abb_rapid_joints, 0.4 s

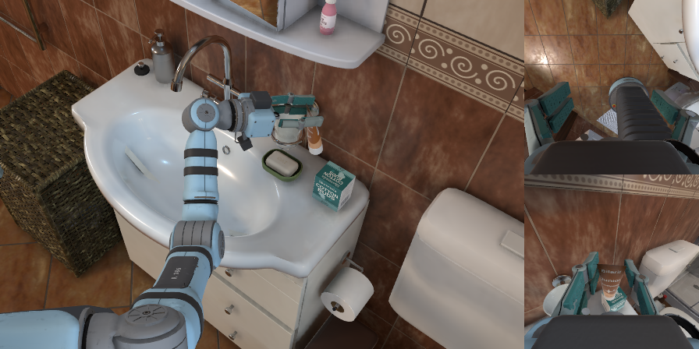R joints 52 11 69 119 83 -129, 548 -510 291, 20 -95 -24, -97 -22 7, 42. L joints 68 0 46 0 -114 0, 552 212 158, 0 0 -100, 0 -100 0, 120. Torso joints 401. Camera -225 -306 1069, 62 -9 -78, -11 -99 2
T_ROB_R: MoveAbsJ [52.1,11.3,69.1,118.7,83.5,-128.7], vmax, fine, tool0;
T_ROB_R: g_MoveTo 41.8;
T_ROB_L: MoveAbsJ [68.2,0.0,45.9,0.0,-114.1,0.0], vmax, fine, tool0;
T_ROB_L: g_MoveTo 120.0;
Set_torso [401.3];

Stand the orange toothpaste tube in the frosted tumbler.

T_ROB_R: MoveAbsJ [54.4,10.6,73.3,125.1,73.8,-139.3], vmax, fine, tool0;
T_ROB_R: g_MoveTo 32.5;
T_ROB_L: MoveAbsJ [68.4,0.1,45.5,0.1,-113.9,0.0], vmax, fine, tool0;
